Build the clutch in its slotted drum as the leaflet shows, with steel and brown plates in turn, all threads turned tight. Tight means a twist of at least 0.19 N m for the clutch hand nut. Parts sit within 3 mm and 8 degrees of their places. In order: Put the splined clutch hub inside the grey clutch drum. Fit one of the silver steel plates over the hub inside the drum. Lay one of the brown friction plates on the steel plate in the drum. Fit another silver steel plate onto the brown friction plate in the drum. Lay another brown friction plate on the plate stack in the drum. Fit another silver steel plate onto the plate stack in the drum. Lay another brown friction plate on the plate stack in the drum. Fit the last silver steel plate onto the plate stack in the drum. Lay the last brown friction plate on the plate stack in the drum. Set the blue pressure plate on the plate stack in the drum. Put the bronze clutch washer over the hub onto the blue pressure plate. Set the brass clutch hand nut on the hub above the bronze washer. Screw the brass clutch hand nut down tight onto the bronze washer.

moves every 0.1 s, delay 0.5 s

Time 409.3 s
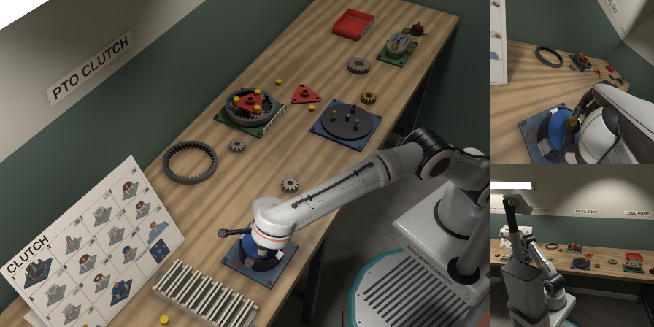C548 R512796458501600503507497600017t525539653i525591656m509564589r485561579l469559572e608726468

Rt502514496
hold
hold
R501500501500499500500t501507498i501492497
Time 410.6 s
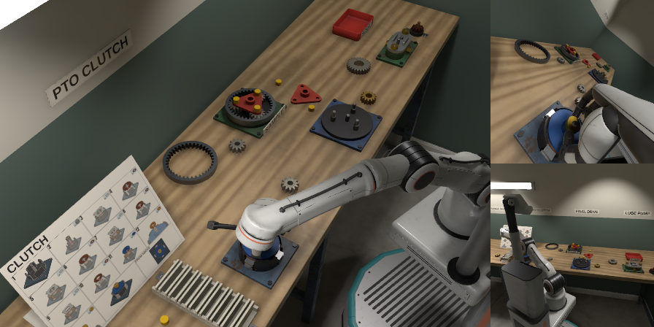C548 R512797458501600503524496597020t526538653i524594657m509564589r485561579l468559572e602734466

R500498501500460501500m499501506r500500505
R500498501499459501500r500500503l501500502
R500497501498458502500m500500502r500500503
R500497501498459502500t499500500r500500503l500500502
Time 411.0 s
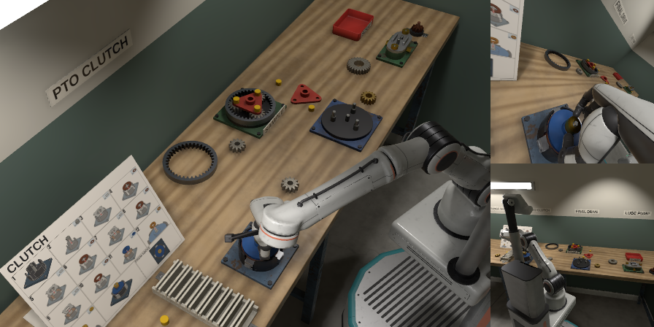C548 R512797458501600503484497599028t525532655i523599656m509562595r486559583l469557575e614720470

R500497501499463501500r500500502l500500502
R500498501499466501500r500499502l500500503
R500498501499470501500
R500498502498476501500r500499501l501500502
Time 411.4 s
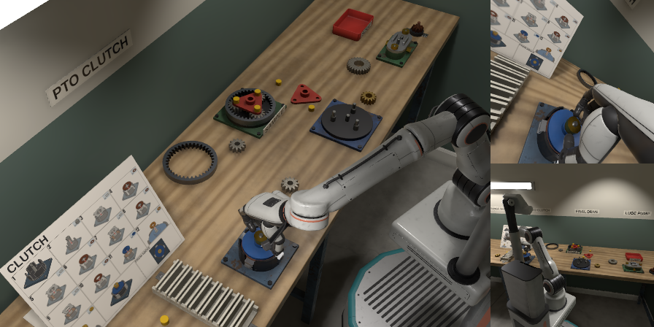C548 R512797459500600503431497572028t524532654i523600657m508562604r486558590l469556579e629707479

R500498501498479501500
R500498501499481501500
R500498501499481501500
R500498501498481500500
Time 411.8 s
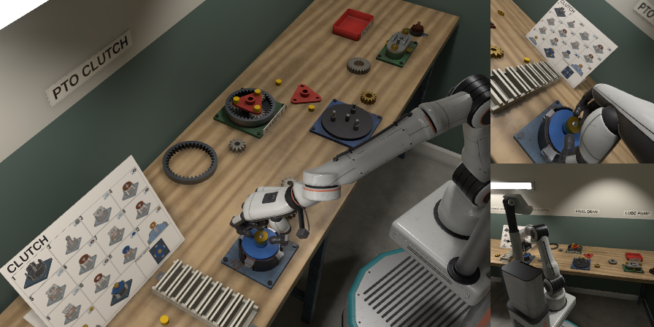C548 R512797458498600501403498523027t523533654i523600657m509562605r486558593l469556583e638701487

R500499501498480500500
R500499501499480500500
R500499500499481500500
R500498500499480500500
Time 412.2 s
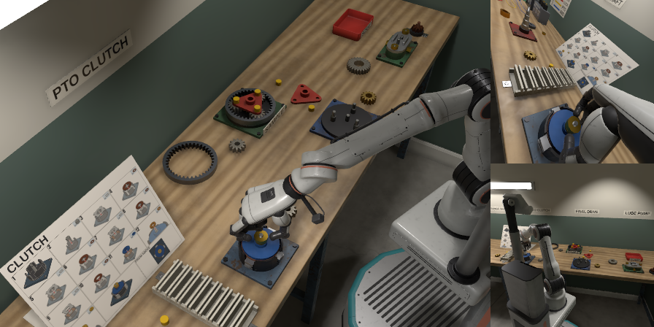C548 R511797458497600500401497490027t523533654i523600657m509562605r486557594l470556584e640700491

R500498500499480501500
R500498500498479501500
R500498500498481500500
R500499501499488499500
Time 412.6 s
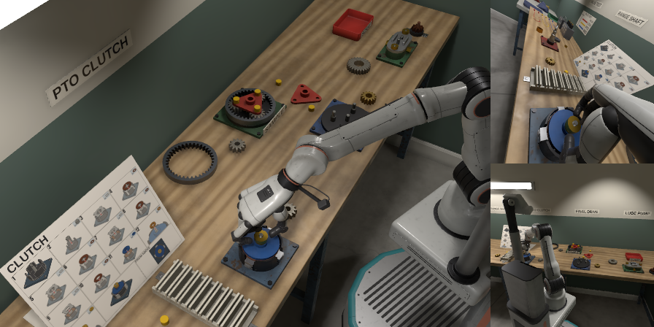C548 R511797458497600499408497462027t523533654i523600657m509562605r486557594l470556584e638701493

hold
hold
hold
hold
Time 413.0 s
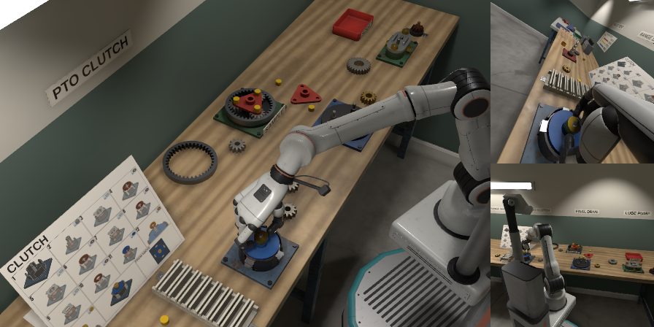C548 R511797458497600498423496436027t523533654i523600657m509562605r486557594l470556584e633703495

R501499500500505500500t501506500i501495500
R502499500500510501500t501507500
R502498500500512501500i501495500
R502498500500512501500t500499500i501495500
Ri500495500
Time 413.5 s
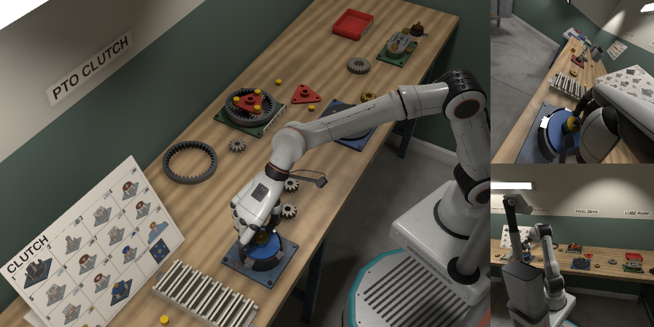C548 R511797458498600497430497428027t523533654i523600657m509562605r486557594l470556584e630704495

R501499500500502500500i500495500
Rt500503499i500497498
R501499500501501500500t500509497i501492496m500500497r500501496l500500497
R501499500501508500500t501515495i502487493m500500495r500500496l501500496
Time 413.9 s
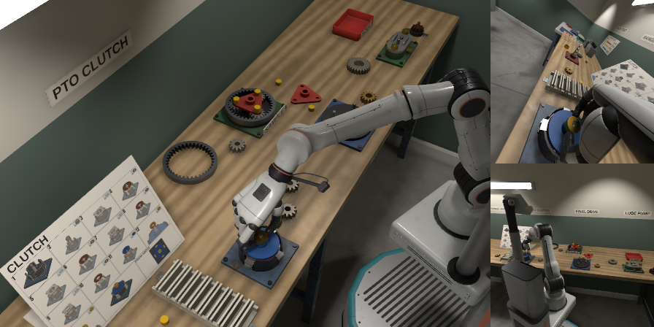C548 R511797458497600497422496437020t524538655i524596657m509562605r486557594l470556584e633703495

R502499501500515500500t501515495i502486494r500500496l501501496
R502499501500519500500t503516495i503486494m500500495r500500496l501501496
R501499501501520500500m500500496r500500496
R502499501501519500500m500500496r500501496l501501497
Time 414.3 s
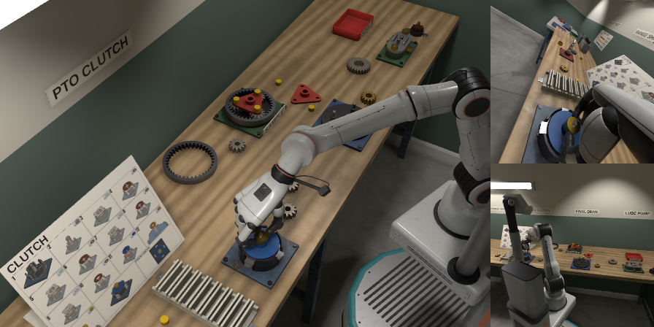C548 R511796458497600497418496442020t524536654i524592657m509562605r486557594l470556584e634702494

R501499501501518501500m500500496r500501496l500501497
R501499501501512501500m500500496r500501496l500501497
Rt508515495m500500496r500501496l500501497
R501499500500502500500m501501496r500501496l500501497
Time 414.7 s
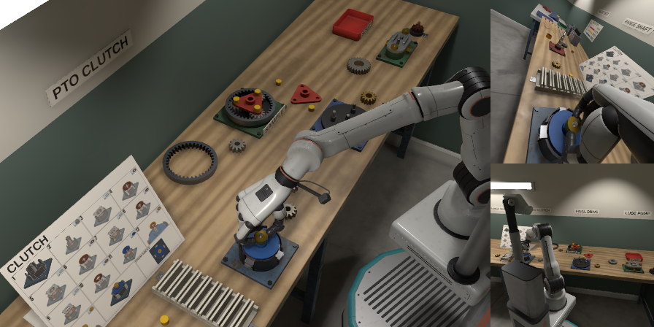C548 R511797458497600498409497459016t521539654i525591655m509562599r486557589l470557580e637701493

hold
Ri501486495m500502498r499502498l500501498
hold
hold
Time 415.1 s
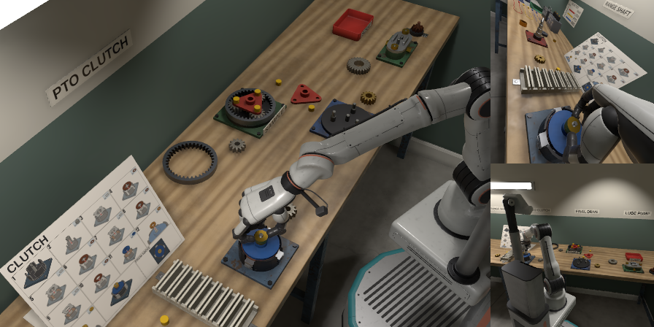C548 R511797458496600499402496481016t519539654i526591656m509562594r486558584l470558576e640700492

R502499499501508500500
R502500499501516500500
R502499498501520500500t507516494m500500499r500501499
R502499498501521500500
R502499499501521500500
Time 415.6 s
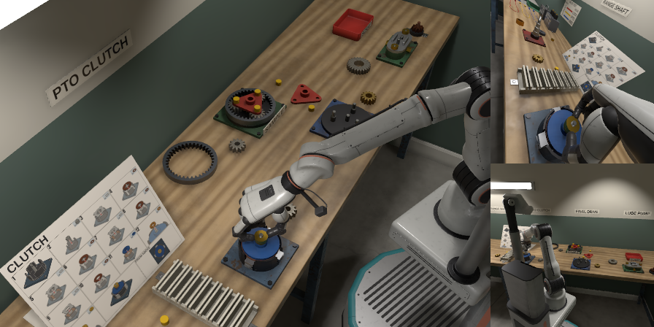C548 R511797459496600499402496482017t521539654i525590656m509564590r486560580l469559572e640700492

R501499500501518500500
R501499501501512500500
hold
Rt508516495
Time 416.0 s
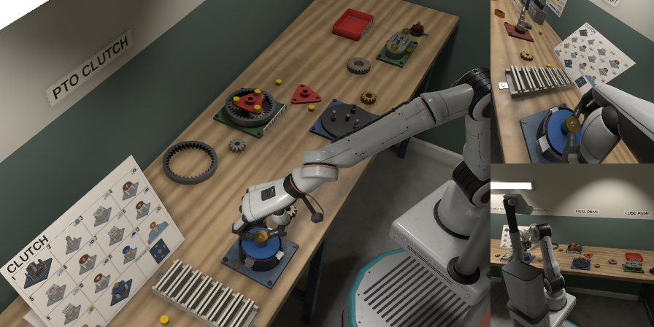C548 R511797459497600499400497500017t521539654i525591656m509564589r486560580l469560572e640700491

hold
hold
hold
R500499498500508500500
